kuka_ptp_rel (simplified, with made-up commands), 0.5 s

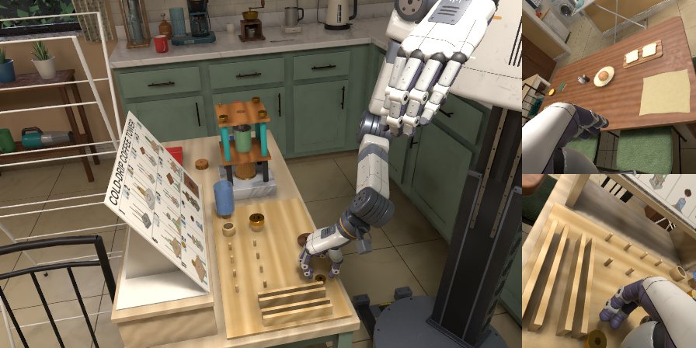R joints 6 11 -37 89 -24 -86 89, 456 -165 47, 0 0 -100, 64 -77 0, 36, tips 15 21 124, 24 73 125, 6 73 125, -10 40 66, -21 39 59. L joints 99 29 -74 108 67 -98 74, 539 57 562, 0 0 -100, -100 0 0, 96, tips 15 12 123, 21 -106 124, 4 -106 125, -13 -107 122, -28 -104 102. Torso joints 870. Base. Camera 999 305 773, -53 -67 -52, -76 64 -5

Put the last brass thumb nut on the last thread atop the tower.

R: PTP_REL {A1 -0.12, A2 -0.40, A3 -0.04, A4 -3.21, A5 -0.30, A6 2.98, A7 1.18}
R: GRIP(18.9)
R: SET_thumb({thumb_x 0.1, thumb_y 6.7, thumb_z 0.0})
R: SET_index({index_x 0.0, index_y -6.4, index_z 0.0})
R: SET_middle({middle_x 0.0, middle_y -8.0, middle_z 0.0})
